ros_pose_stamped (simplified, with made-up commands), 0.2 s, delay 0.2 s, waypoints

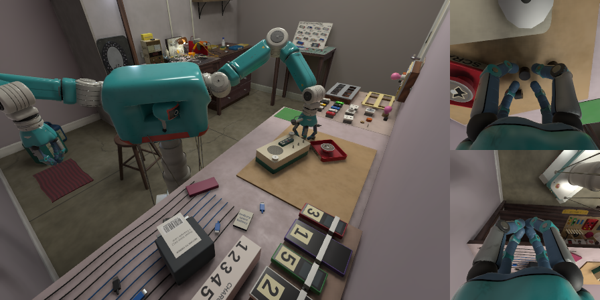R 369 -318 177, 0 1 -100, 3 100 1, 5, tips 0 -9 124, 9 0 124, 0 9 123, -9 0 123. L 223 652 32, 1 0 -100, -46 -89 0, 33, tips 0 23 123, 23 0 123, 0 -23 123, -23 0 123. Base. Camera 984 138 598, -79 13 -60, 18 98 -2
right_pose: {position: {x: 0.3686, y: -0.3180, z: 0.1773}, orientation: {x: 0.013, y: 1.000, z: 0.003, w: 0.000}}
right_gripper: {position: 0.0047}
right_thumb: {thumb_x: 0.0000, thumb_y: -0.0090, thumb_z: 0.1235}
right_index: {index_x: 0.0094, index_y: 0.0000, index_z: 0.1237}
right_middle: {middle_x: 0.0000, middle_y: 0.0090, middle_z: 0.1234}
right_ring: {ring_x: -0.0094, ring_y: 0.0000, ring_z: 0.1228}
left_pose: {position: {x: 0.2233, y: 0.6518, z: 0.0319}, orientation: {x: -0.972, y: 0.234, z: -0.002, w: 0.001}}
left_gripper: {position: 0.0327}
left_thumb: {thumb_x: 0.0000, thumb_y: 0.0232, thumb_z: 0.1228}
left_index: {index_x: 0.0229, index_y: 0.0000, index_z: 0.1231}
left_middle: {middle_x: 0.0000, middle_y: -0.0229, middle_z: 0.1232}
left_ring: {ring_x: -0.0227, ring_y: 0.0000, ring_z: 0.1226}
base: {forward: 0.0000, left: 0.0000, turn_left: 0.000}

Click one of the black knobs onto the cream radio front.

right_pose: {position: {x: 0.3691, y: -0.3173, z: 0.1779}, orientation: {x: 0.015, y: 1.000, z: 0.004, w: 0.001}}
right_gripper: {position: 0.0041}
right_thumb: {thumb_x: 0.0000, thumb_y: -0.0088, thumb_z: 0.1234}
right_index: {index_x: 0.0098, index_y: 0.0000, index_z: 0.1234}
right_middle: {middle_x: 0.0000, middle_y: 0.0092, middle_z: 0.1234}
right_ring: {ring_x: -0.0092, ring_y: 0.0000, ring_z: 0.1234}
left_pose: {position: {x: 0.2239, y: 0.6524, z: 0.0249}, orientation: {x: -0.972, y: 0.234, z: -0.003, w: 0.002}}
left_gripper: {position: 0.0330}
left_thumb: {thumb_x: 0.0000, thumb_y: 0.0227, thumb_z: 0.1230}
left_index: {index_x: 0.0231, index_y: 0.0000, index_z: 0.1231}
left_middle: {middle_x: 0.0000, middle_y: -0.0218, middle_z: 0.1226}
left_ring: {ring_x: -0.0218, ring_y: 0.0000, ring_z: 0.1223}
base: {forward: -0.0001, left: 0.0000, turn_left: 0.000}
